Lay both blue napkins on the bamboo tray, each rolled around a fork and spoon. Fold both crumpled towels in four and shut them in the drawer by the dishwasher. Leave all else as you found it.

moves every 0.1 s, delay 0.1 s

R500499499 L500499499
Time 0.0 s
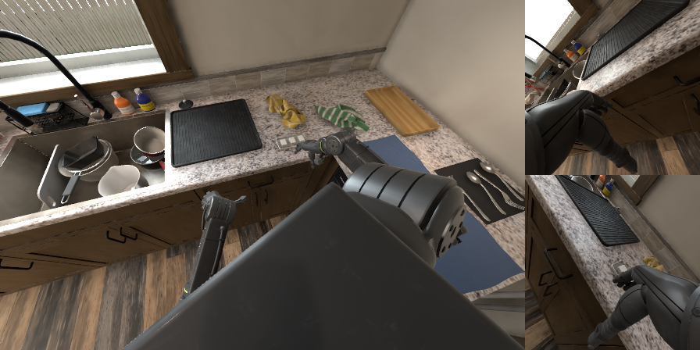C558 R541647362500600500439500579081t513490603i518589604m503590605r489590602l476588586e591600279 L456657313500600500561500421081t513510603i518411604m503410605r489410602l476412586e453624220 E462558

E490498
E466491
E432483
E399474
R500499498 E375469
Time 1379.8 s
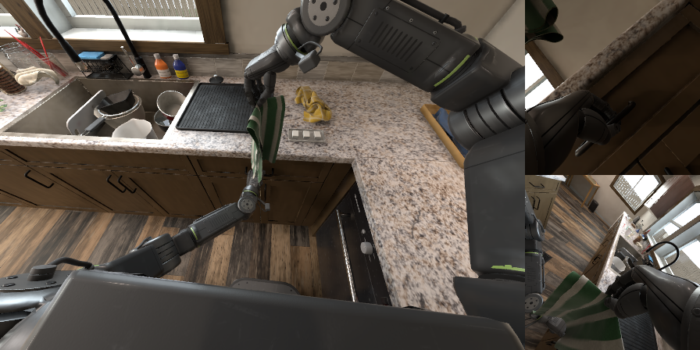C555 R495559343497600506403495524000t515540602i520550606m504547605r490542602l477544592e580535299 L495660363518570570483572432000t514461602i521455604m504458602r489456602l477454592e430619270 E506554

hold
Lt504474484i501515493l501503499
R500499498
Ll501502499
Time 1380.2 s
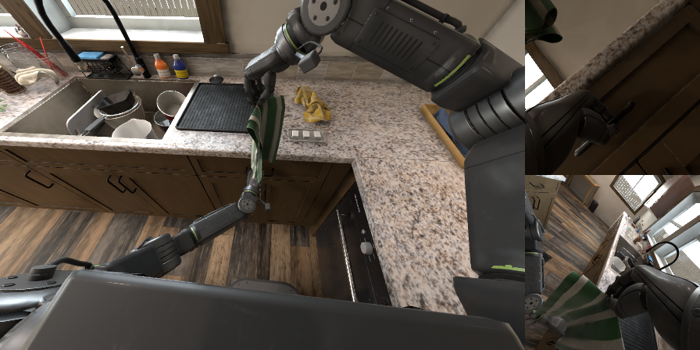C555 R495559343497600506403495524000t515540602i520550606m504547605r490542602l477544592e580535299 L496660362518570569483572433000t513461602i515455604m504459602r489457602l476455592e430619270 E506554

hold
Li498516492
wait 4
Lt504473484l502502499
hold
hold
L500496496t504473483r500501500l500501499
L500496494
L500496490
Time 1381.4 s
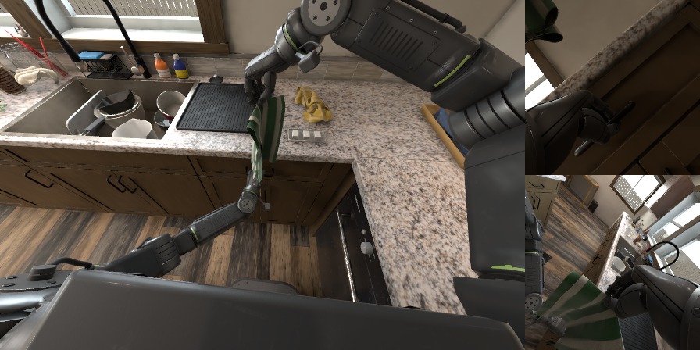C555 R495559343497600506403495524000t515540602i520550606m504547605r490542602l477544592e580535299 L496660362518570569483572433000t513461602i518455604m504459602r489458602l477455592e430619270 E506554

L499496485
L499496481
L499496478
L499496478
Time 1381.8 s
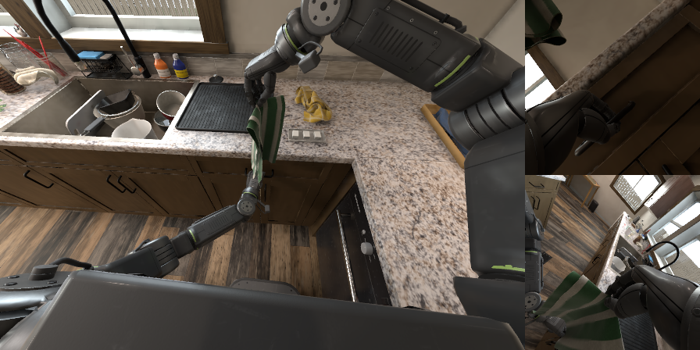C555 R495559343497600506403495524000t515540602i520550606m504547605r490542602l477544592e580535298 L495660359518570569483572432000t514461602i518455604m504459602r489458602l477454592e428620267 E506554

L499496479
L499496479
L499496479
L499496479
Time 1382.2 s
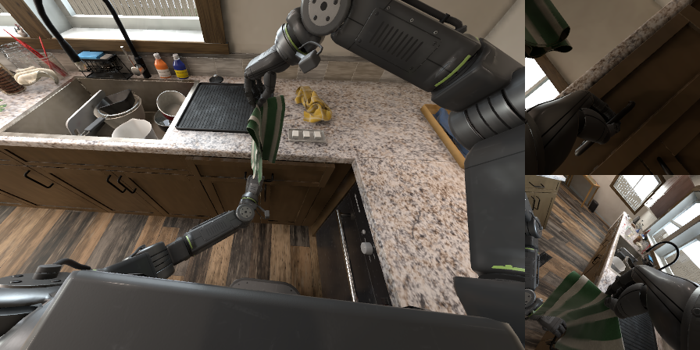C555 R495559343497600506403495524000t515540602i520550606m504547605r490542602l477544592e580535298 L495660354518570569483572432000t514461602i518455604m504459602r489458602l477454592e426621264 E506554

L499496480
L499496483
L500496485
L500496489
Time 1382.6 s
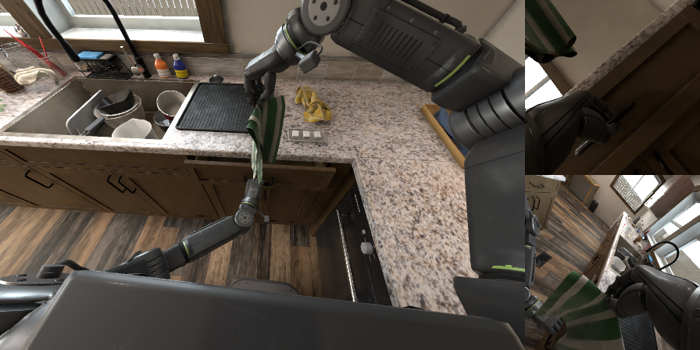C555 R495559343497600506403495524000t515540602i520550606m504547605r490542602l477544592e580535298 L495660349518570569483572432000t514461602i518455604m504459602r489458602l477454592e425621261 E506554

hold
L500496493
hold
hold
hold
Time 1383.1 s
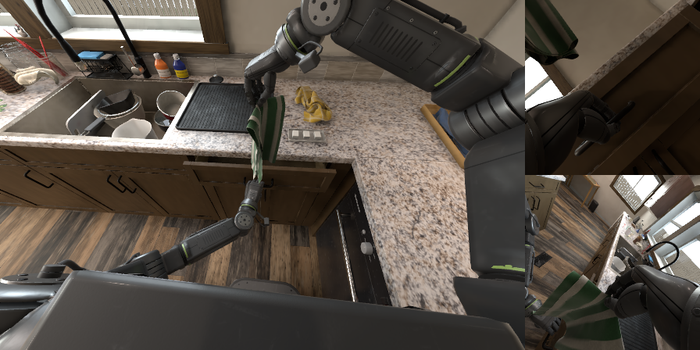C555 R495559343497600506403495524000t515540602i520550606m504547605r490542602l477544592e580535298 L495660348518570569483572432000t514461602i518455604m504459602r489458602l477454592e424621260 E506554

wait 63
L500496493
L500496488
L499496481
L499496473
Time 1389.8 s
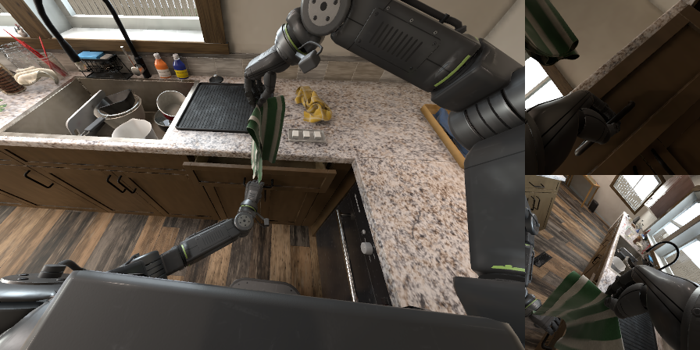C555 R495559343497600506403495524000t515540602i520550606m504547605r490542602l477544592e580535298 L495660347518570569483572432000t514461602i518455604m504459602r489458602l477454592e424621259 E506554

L498496467
L498496463
L498496463
L498496463
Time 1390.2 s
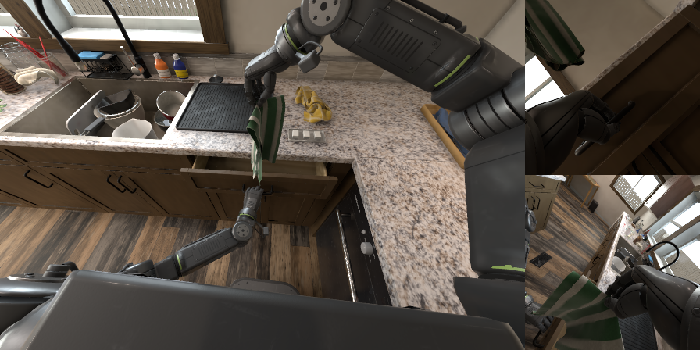C555 R495559343497600506403495524000t515540602i520550606m504547605r490542602l477544592e580535298 L494660338518570569483572432000t514461602i518455604m504459602r489458602l477454592e421622254 E506554

L498496463
L498496463
L499496463
L499496463
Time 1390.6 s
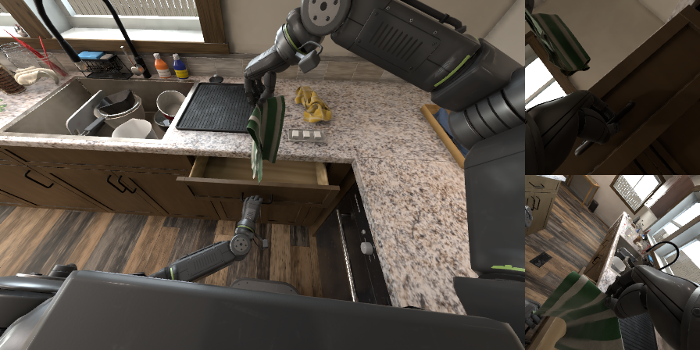C555 R495559343497600506403495524000t515540602i520550606m504547605r490542602l477544592e580535298 L493660328518570569483572432000t514461602i518455604m504459602r489458602l477454592e418622248 E506554

L499496462
L498496462
L498496462501501500500
L499496463
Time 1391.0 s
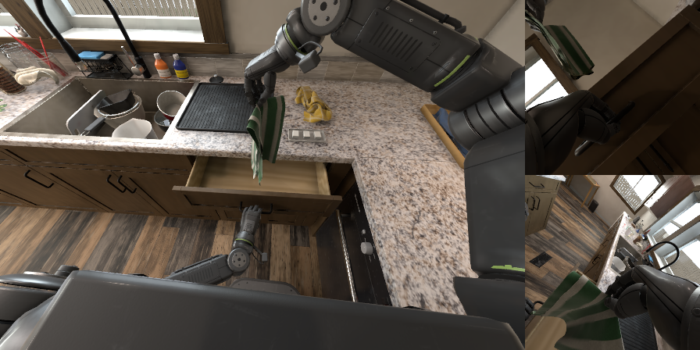C555 R495559343497600506403495524000t515540602i520550606m504547605r490542602l477544592e580535299 L493660317518570569483572432000t513461602i518455604m504459602r489458602l477454592e416621242 E506554

L499496463
L498496463
L499496463
L499496466
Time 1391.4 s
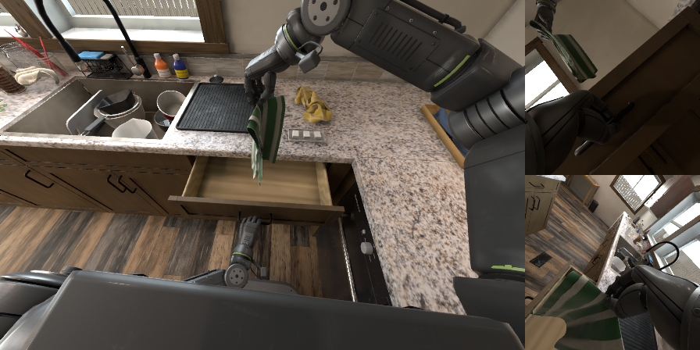C555 R495559343497600506403495524000t515540602i520550606m504547605r490542602l477544592e580535299 L492660307518569570482572433000t513461602i518455604m504459602r489458602l477454591e413620236 E506554

L499496470
L499496476
L500496482
L500496487
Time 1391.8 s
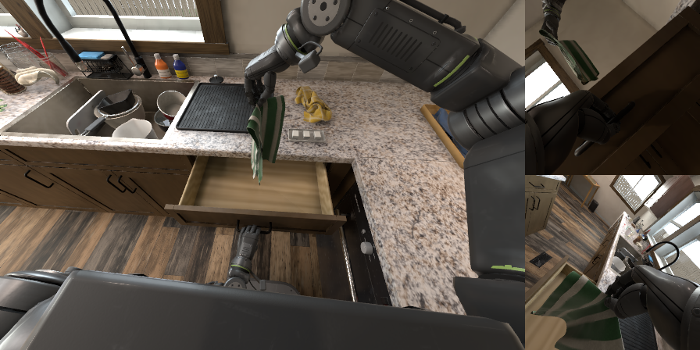C555 R495559343497600506403495524000t515540602i520550606m504547605r490542602l477544592e580535299 L491660299518569570482572433000t513461602i518455604m504459602r489458602l477455591e412619232 E506554

hold
hold
L501496494
hold
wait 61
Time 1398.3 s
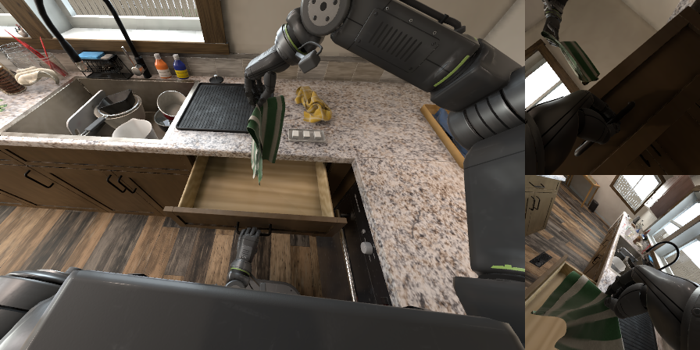C555 R495559343497600506403495524000t515540602i520550606m504547605r490542602l477544592e580535299 L491660298518569570482572433000t513461602i518455604m504459602r489458602l477455591e412619231 E506554

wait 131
R494501497501499501500
R486503497502499502500
R474507497504498503500
R467510498505497504500
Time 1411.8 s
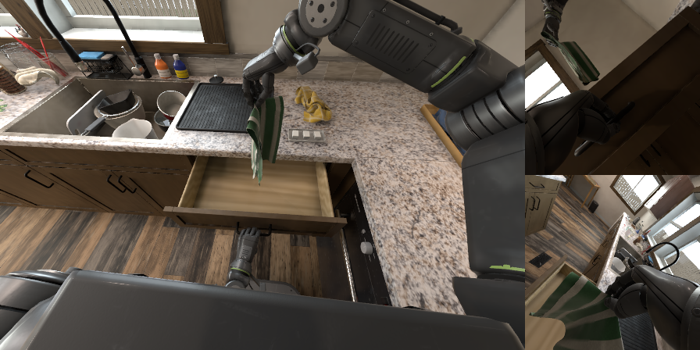C555 R493559343496600506403494524000t515540602i520550606m504547605r490542602l477544592e579536299 L491660298518569570482572433000t513461602i518455604m504459602r489458602l477455591e412619231 E506554

R462513498505496504500
R461515498505497504500
R461516498505497504500e475509509
R461517498505497504500e475510508
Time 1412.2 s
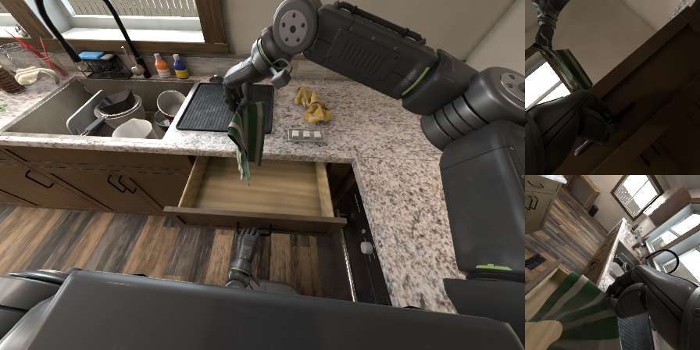C555 R481563344492599511403490520000t515540602i520550606m504547605r490542602l477544592e572538302 L491660298518569570482572433000t513461602i518455604m504459602r489458602l477455591e412619231 E506554

R462518498504497505500e475509507
R463519498504497504500e473513507
R464520498503497504500e473513506
R465520499503497504500
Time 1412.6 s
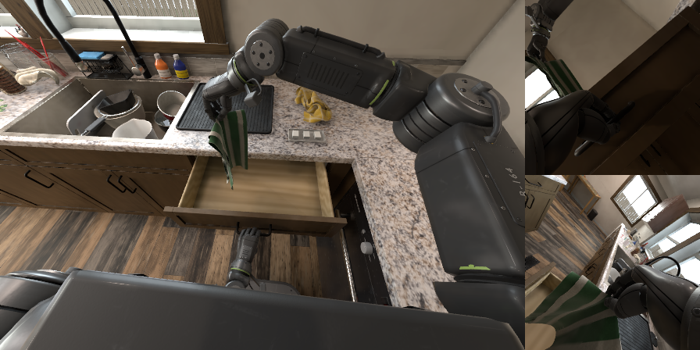C555 R468570344487598515403485516000t515540602i520550606m504547605r490542602l477544592e564541305 L491660298518569570482572433000t513461602i518455604m504459602r489458602l477455591e412619231 E506554

R466521499
R466522500502498503500
R467523499501498503500
R468524500501498503500
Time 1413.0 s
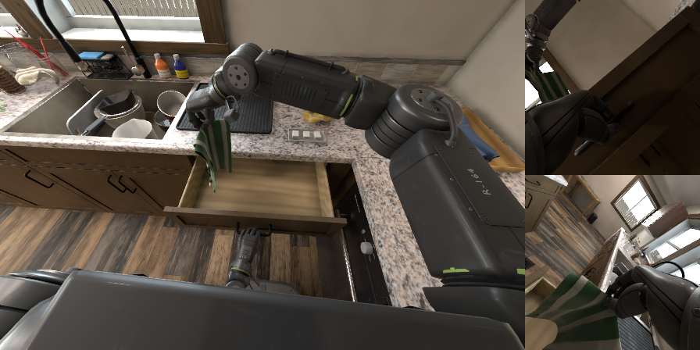C555 R456577344483597517403481513000t515540602i520550606m504547605r490542602l477544592e554546307 L492660298518569570482572433000t513461602i518455604m504459602r489458602l477455591e412619231 E506554

R469526500501498503500
R469527500501498503500
R470529500501498503500
R471529500501498502500
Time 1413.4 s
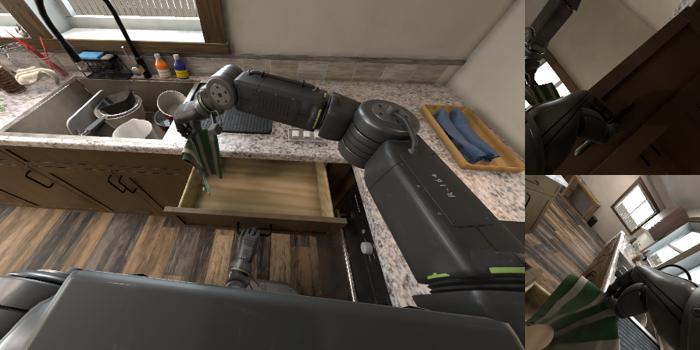C555 R445586345480597517403478510000t515540602i520550606m504547605r490542602l477544592e544553307 L492660298518569570482572433000t513461602i518455604m504459602r489458602l477455591e412619231 E506554

R474528499501498502500
R477526499
R483521499
R488515499501500501500
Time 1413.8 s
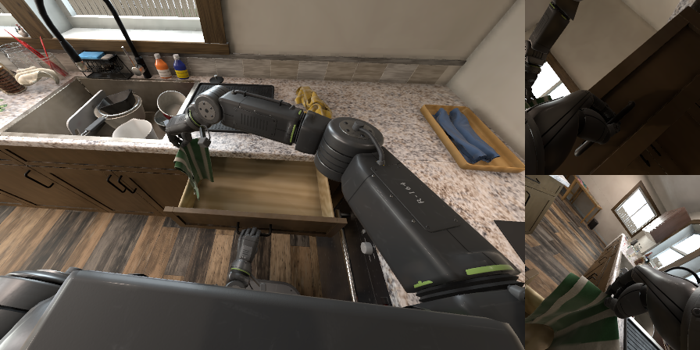C555 R435596346478596516403476508000t515540602i520550606m504547605r490542602l477544592e534559305 L492660298518569570482572433000t513461602i518455604m504459602r489458602l477455591e412619231 E506554

R494508499
hold
hold
hold
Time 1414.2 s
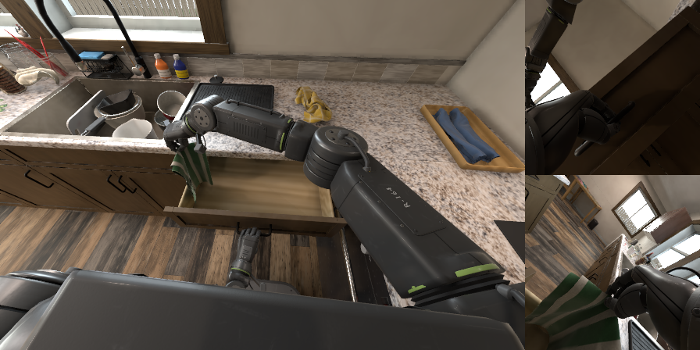C555 R432600346477596517403475507000t515540602i520550606m504547605r490542602l477544592e530562303 L492660298518569570482572433000t513461602i518455604m504459602r489458602l477455591e412619231 E506554

hold
hold
R501498497
Re500497500
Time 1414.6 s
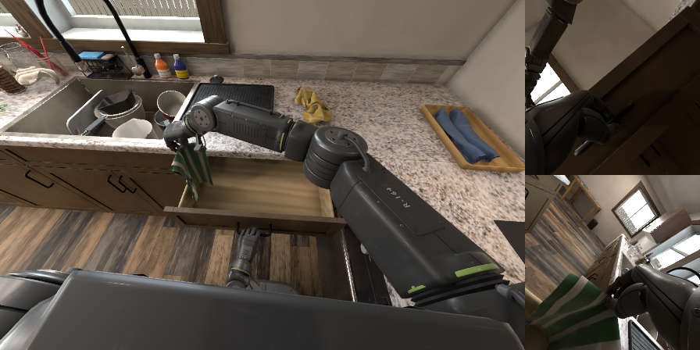C555 R432600346477596517403475507000t515540602i520550606m504547605r490542602l477544592e530562303 L492660298518569570482572433000t513461602i518455604m504459602r489458602l477455591e412619231 E506554

hold
R502498497
hold
hold
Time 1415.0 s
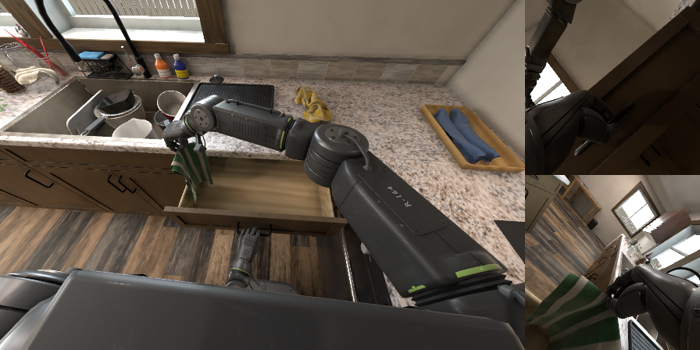C555 R432600346477596517403475507000t515540602i520550606m504547605r490542602l477544592e530561303 L492660298518569570482572433000t513461602i518455604m504459602r489458602l477455591e412619231 E506554

hold
hold
hold
hold
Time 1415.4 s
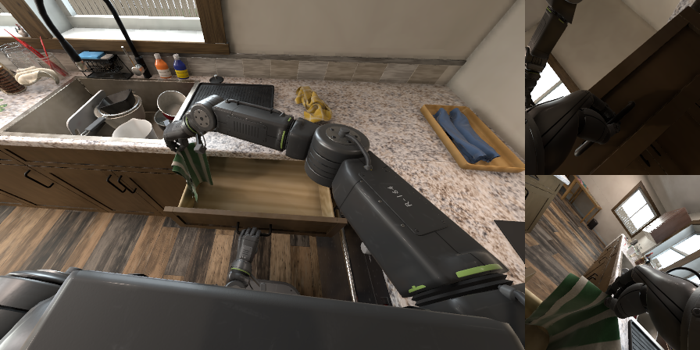C555 R432600346477596517403475507000t515540602i520550606m504547605r490542602l477544592e530561304 L492660298518569570482572433000t513461602i518455604m504459602r489458602l477455591e412619231 E506554

R502502497
R503507497
R505514498
R506518498
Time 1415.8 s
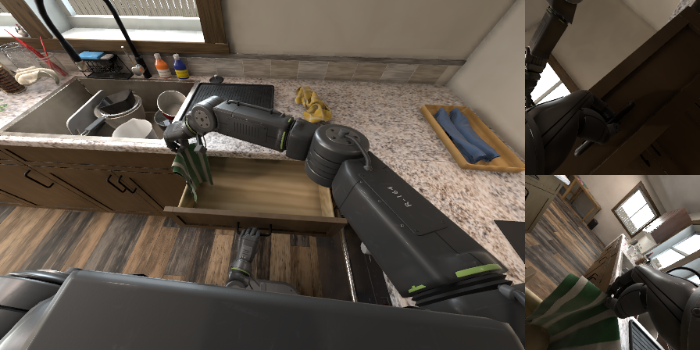C555 R432601346477596517403475507000t515540602i520550606m504547605r490542602l477544592e531562303 L492660298518569570482572433000t513461602i518455604m504459602r489458602l477455591e412619231 E506554

R508520498
R509520497
R512519497
R514518497
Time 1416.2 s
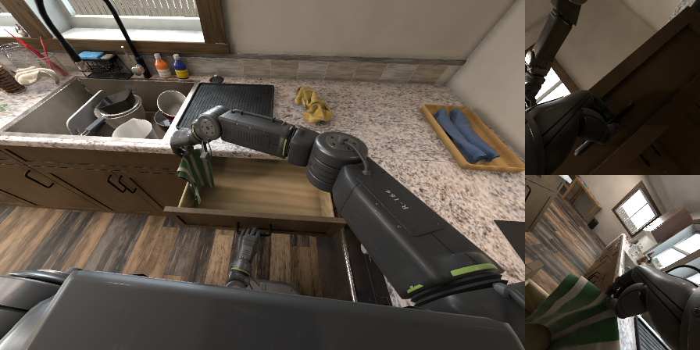C555 R434608346477596517403475507000t515540602i520550606m504547605r490542602l477544592e532566303 L492660298518569570482572433000t513461602i518455604m504459602r489458602l477455591e412619231 E506554

R516516497
R518516496
R520515496
R521515496e518507501
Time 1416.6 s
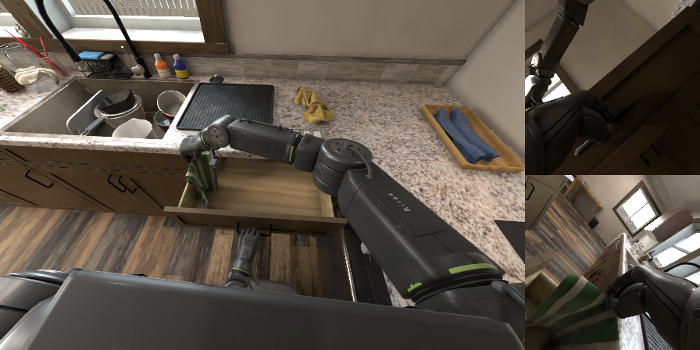C555 R439614346477596517403475507000t515540602i520550606m504547605r490542602l477544592e537570303 L492660298518569570482572433000t513461602i518455604m504459602r489458602l477455591e412619231 E506554

R521514496
R522514496
R521514496
R521514496
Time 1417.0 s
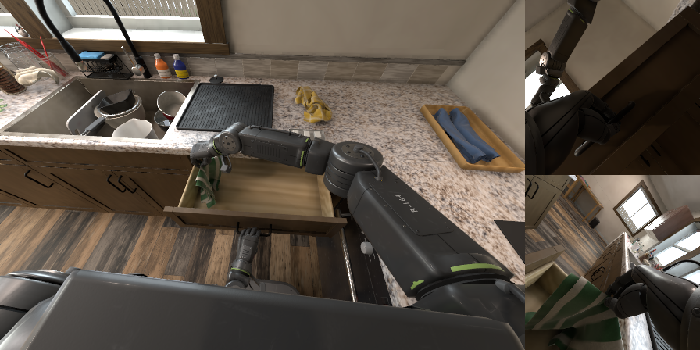C555 R445619345477596517403475508000t515540602i520550606m504547605r490542602l477544592e543572303 L492660298518569570482572433000t513461602i518455604m504459602r489458602l477455591e412619231 E506554

R520515496
R520516496499499500500
R519516497
R519515497499499500500
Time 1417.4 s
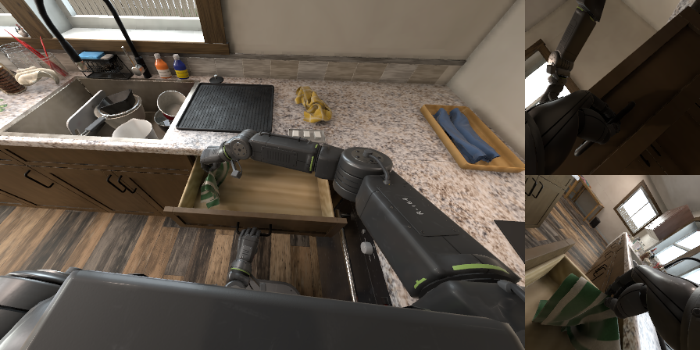C555 R452625345477596517403475507000t515540602i520550606m504547605r490542602l477544592e549575303 L492660298518569570482572433000t513461602i518455604m504459602r489458602l477455591e412619231 E506554

R519515497499500500500
R519515497498500500500
R519515496
R518515497498499500500
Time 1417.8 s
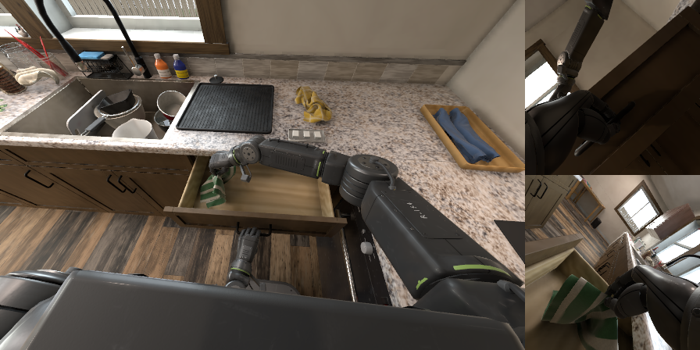C555 R458630344477596515403475507000t515540602i520550606m504547605r490542602l477544592e554579301 L492660298518569570482572433000t513461602i518455604m504459602r489458602l477455591e412619231 E506554

R517514497498499500500
R516513497
R513510497
R509507497499500500500
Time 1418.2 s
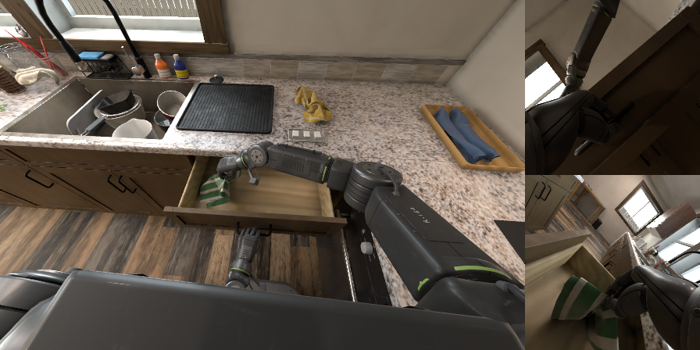C555 R463636344476596513403475507000t515540602i520550606m504547605r490542602l477544592e557583299 L492660298518569570482572433000t513461602i518455604m504459602r489458602l477455591e412619231 E506554

R506503498
hold
hold
hold
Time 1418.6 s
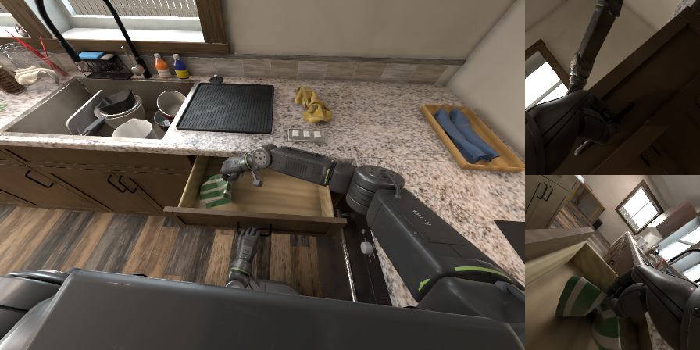C555 R466638344477596512403476507000t515540602i520550606m504547605r490542602l477544592e559584298 L491660298518569570482572433000t513461602i518455604m504459602r489458602l477455591e412619231 E506554

hold
hold
R500498498
hold
hold
R500499498
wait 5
R501490498501500501500e503493503
R502481497502500501500
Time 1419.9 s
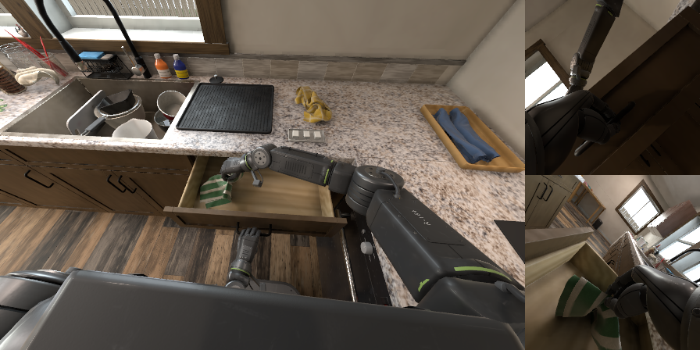C555 R465638344476596512403476507000t515540602i520550606m504547605r490542602l477544592e558584298 L492660298518569570482572433000t513461602i518455604m504459602r489458602l477455591e412619231 E506554

R503469497503500500500
R505462496504500500500
R507457496503501500500
R510458496502501500500
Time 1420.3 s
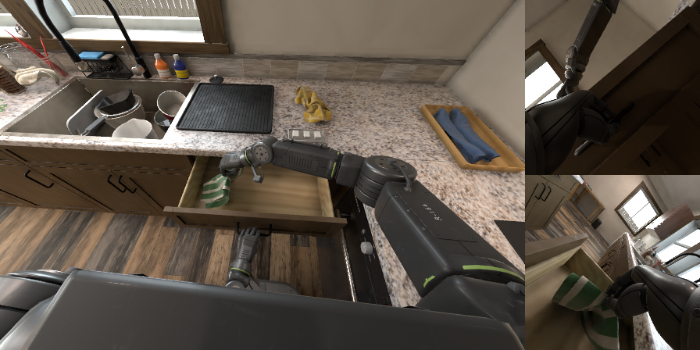C555 R466628343476596515403475507000t515540602i520550606m504547605r490542602l477544592e562579300 L492660298518569570482572433000t513461602i518455604m504459602r489458602l477455591e412619231 E506554

R514460496501501499500 Lm500504499l500501500
R519461495499500498500e519475503
R525463495498500496500
R532465495497500494500
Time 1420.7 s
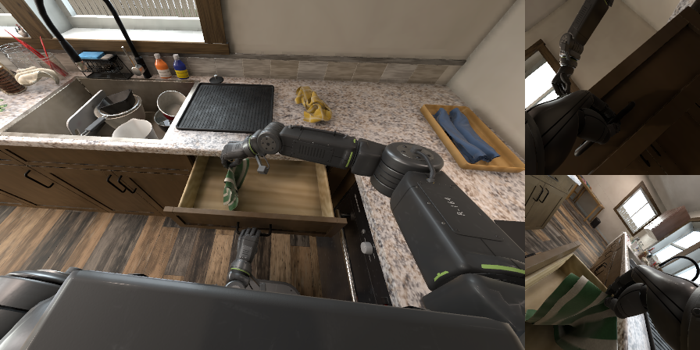C555 R471615343478596516403476508000t515540602i520550606m504547605r490542602l477544592e568571302 L492660298518569570482572433000t513461602i518455604m504460603r489458602l476454592e412619231 E506554

R536468495496500493500
R539473494496500492500
R540480494496500493500
R541487494497500494500
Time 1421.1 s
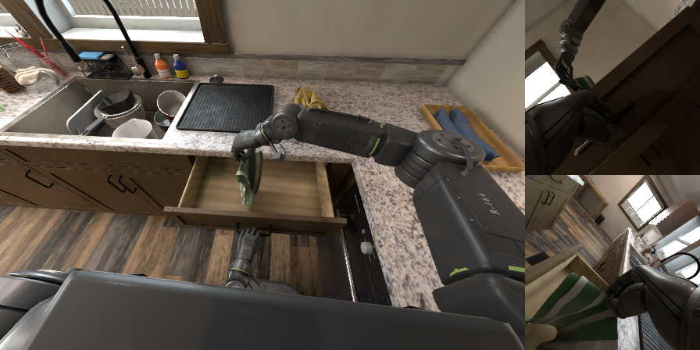C555 R483605341485598513402484509000t515540602i520550606m504547605r490542602l477544592e576562301 L491660298518569570482572433000t513461602i518455604m504460603r489458602l476455592e412619231 E506554

R541492494498500495500e525490490
R542495494498500495500
R543496494498500495500
R544496494498500495500
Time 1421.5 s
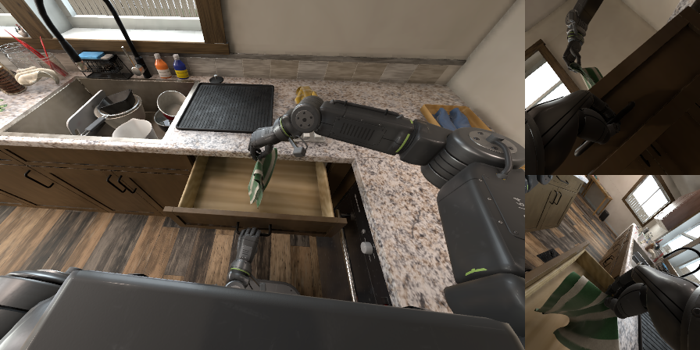C555 R496603340491599511401490510000t515540602i520550606m504547605r490542602l477544592e586558297 L491660298518569570482572433000t513461602i518455604m504460603r489458602l476455592e412619231 E506554

R545497495499500496500
R545497495499499496500 Lt504472483i499517492r500501500l501502499
R546498495499499497500
R546498495499499497500e525495480
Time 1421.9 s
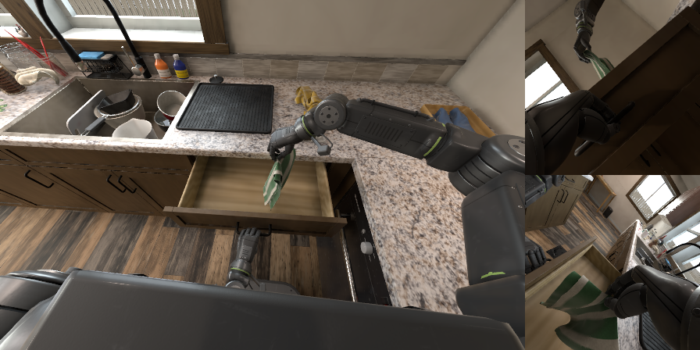C555 R511602339496599509401495510000t515540602i520550606m504547605r490542602l477544592e595557292 L491660298518569570482572433000t513461602i517455604m504460603r489459602l476455592e412619231 E506554

R546499495499500498500
R545499495
R544500494
R543501494
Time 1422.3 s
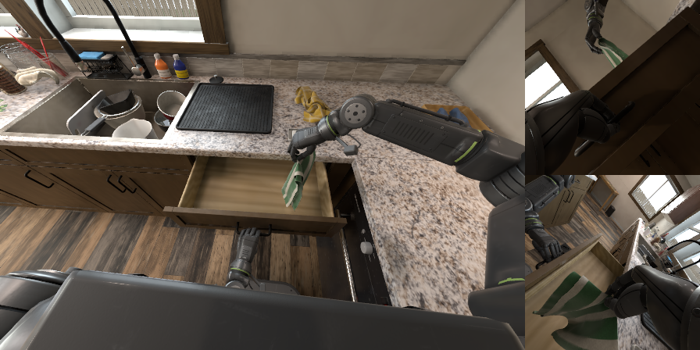C555 R526602338497600509401497509000t515540602i520550606m504547605r490542602l477544592e604556284 L491660298518569570482572433000t513461602i517454605m504460603r489459602l476455591e411619231 E506554

R540504495
R536504496
R528504496500500499500
R521503496
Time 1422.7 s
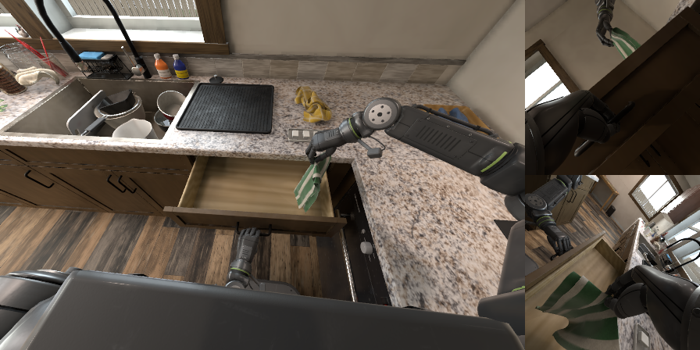C555 R539603337497600508400497509000t515540602i520550606m504547605r490542602l477544592e610558277 L491660298518569570482572433000t513461602i517454605m504460603r489459602l476455591e411619231 E506554

R512501497
hold
hold
hold
